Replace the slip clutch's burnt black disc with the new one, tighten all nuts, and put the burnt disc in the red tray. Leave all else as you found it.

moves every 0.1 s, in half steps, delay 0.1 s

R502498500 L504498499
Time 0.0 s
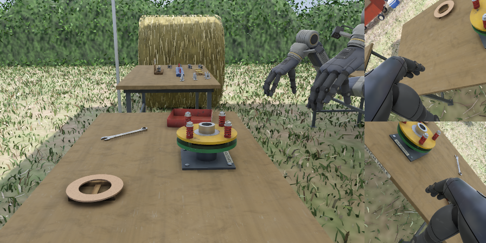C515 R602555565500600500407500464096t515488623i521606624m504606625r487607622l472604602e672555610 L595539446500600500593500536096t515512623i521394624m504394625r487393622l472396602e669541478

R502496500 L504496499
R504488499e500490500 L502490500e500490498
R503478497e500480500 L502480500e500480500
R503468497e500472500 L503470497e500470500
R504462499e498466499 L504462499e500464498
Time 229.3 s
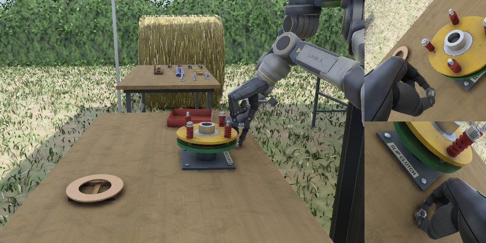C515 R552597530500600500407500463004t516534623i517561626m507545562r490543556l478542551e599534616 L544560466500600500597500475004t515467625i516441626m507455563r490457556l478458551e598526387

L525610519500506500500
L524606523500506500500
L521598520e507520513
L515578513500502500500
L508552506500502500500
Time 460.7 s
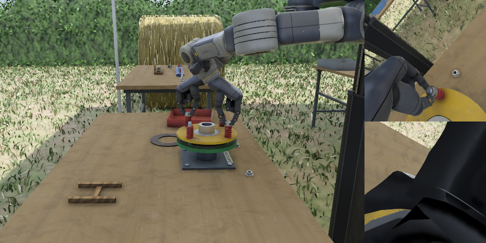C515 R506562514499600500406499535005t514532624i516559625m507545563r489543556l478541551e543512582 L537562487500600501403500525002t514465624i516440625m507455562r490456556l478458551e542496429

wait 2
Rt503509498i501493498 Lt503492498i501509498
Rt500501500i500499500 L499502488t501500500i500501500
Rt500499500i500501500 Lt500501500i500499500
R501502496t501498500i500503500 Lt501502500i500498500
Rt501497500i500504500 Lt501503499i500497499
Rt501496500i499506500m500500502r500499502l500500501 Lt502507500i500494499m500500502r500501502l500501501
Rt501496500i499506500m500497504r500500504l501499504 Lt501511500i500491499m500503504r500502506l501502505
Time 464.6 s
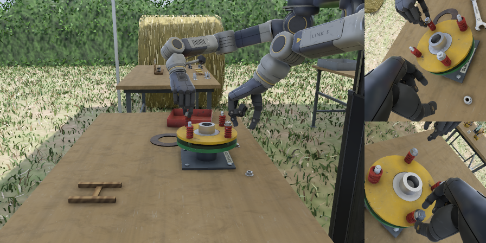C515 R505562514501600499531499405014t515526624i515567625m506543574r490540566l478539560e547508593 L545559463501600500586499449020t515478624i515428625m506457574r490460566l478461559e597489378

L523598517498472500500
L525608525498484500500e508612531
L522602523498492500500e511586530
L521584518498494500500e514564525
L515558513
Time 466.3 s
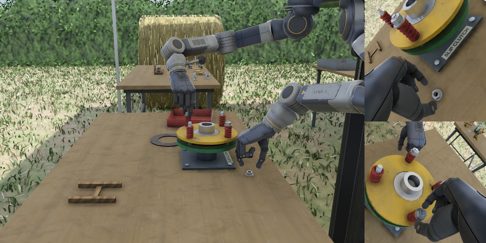C515 R506563514501600499531499405014t515526624i515567625m506543574r490540566l478539560e547508593 L552590469501600500595499469020t515478624i515428625m506457574r490460566l478461559e602527386

R504496501t500505500i500495500
R504496501500506502500i500495500
R502498501500518502500t500504500i500494500
R500500502500550500500t500504500i501494500e521494536
R502500501500580500500t500504500i500499500
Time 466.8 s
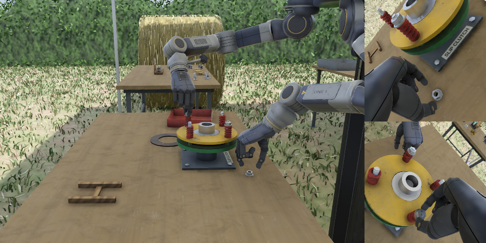C515 R506562514501600500521500402007t515531624i515562626m506543574r490540566l478539560e548507594 L552590469501600500595499469020t515478624i515428625m506457574r490460566l478461559e602527386

R503500503500584500500t501506498i501494498r500501499
R502500501500576500500t502507498i501491497m500500497r500501498l501501498e519462535
R502500500500572502500t503508498i502488497r500500497
R502500500500568502500t503510498i502488497m500500497r500500497l501500497e502472508
R504500501500566500500t503511497i502488496m500500497r500500497l500500498
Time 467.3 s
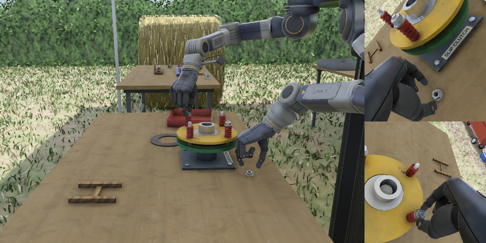C515 R505562514500600501449501414005t514532624i516560626m506544572r490540564l479540558e553499605 L552590469501600500595499469020t515478624i515428625m506457574r490460566l478461559e602526386

R504502501500568498500t503513496i501487496m500500497r500500497l500500498
R504502501500572500500t504515496i502485495m500500497r500500497l500500498
R504500499502578500500
R504500499502586500500t504516495i503483494m500500497r500501498l500501498e466528446
R501500498500594500500t504517494i503482493m500500497r500501498
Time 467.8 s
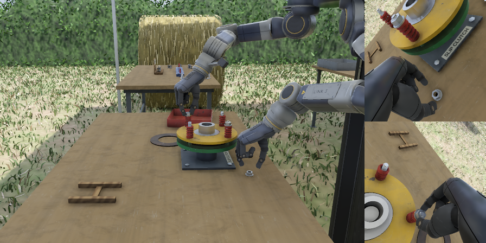C515 R506562515501600500406501466004t514533625i516560626m507544568r490540560l479540554e551501601 L552590469501600500595499469020t515478624i515428625m506457574r490460566l478461559e602527386

R501500498500598500500t504518494i503481493m500500497l500501498e456526414
R503500497502598500500i503482494m500501498r500501498l500501498 L502500500
R503500497502598500500e466524401
R501500498502596500500
R503500497502566500500i503483493m500500499r499501499
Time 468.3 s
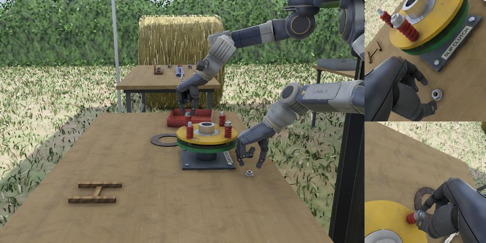C515 R506562515500600499416500554005t513532625i516559626m507545564r490542557l478541552e541508580 L552590469501600500595499469020t515478624i515428625m506457574r490460566l478461559e601527386

hold
Rt506519493
hold
R501500498t506516495i503485495
Rt502507498i501494498
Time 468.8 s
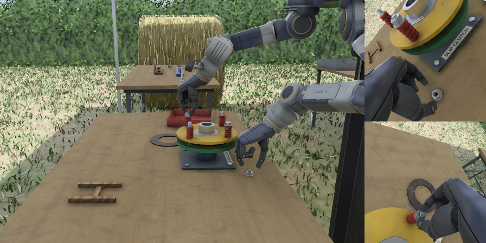C515 R506562515500600500428500569005t513532624i516559626m507545563r490542556l478541551e539511572 L552590469500600500595499469020t515478624i515428625m506457574r490460566l478461559e602527386

Rt500499500i500501500
Rt499498500i499502500
Rt500497500i499502500
Rt500496500i499503500
Rt501495500i499507499m500498503r500499502l500499502
Rt502497500i500507499m500497505r500498506l501497503
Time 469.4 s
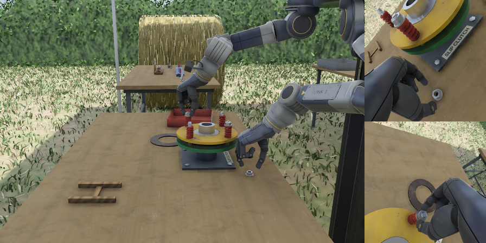C515 R505562514500600500428500569010t512529624i515562626m507545563r490542556l478541551e539510572 L552590469501600500595499469020t515478624i515428625m506457574r490460566l478461559e602527386

Rt502499500i500504500m500499507l501498505
Ri500500501
Ri500499500r500500502l501500503
R502500501500496500500m500500502r500500502l500500502
R502500501500486500500m499500502r500500502l500500502
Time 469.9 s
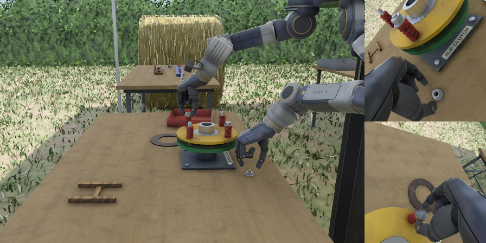C515 R506562514500600500428500569015t514526624i515568626m507543570r490540563l479539557e539511572 L552590469501600500595499469020t515478624i515428625m506457574r490460566l478461559e602527386

R500498502500454500500m499500502r500500502e506482540
R500498502500418500500m500500502r500500502l501500501
R503498503500400500500m500501502e528468596
R505498503500394498500
R505500503498394499500e545472592
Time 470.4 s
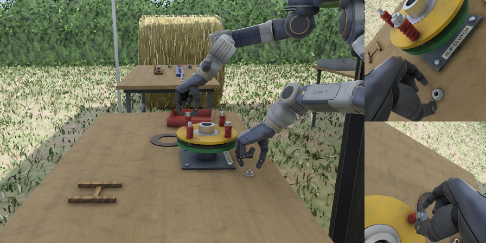C515 R505562514500600501402500522015t514526624i515568625m506543573r490540566l479539559e543506586 L552590469501600500595499469020t515478624i515428625m506457574r490460566l478461559e602527386

R502500501498394500500e541458576
R502498501498406500500e532452554
R500496500498424499500
R500498500498432499500
R500498502498436500500
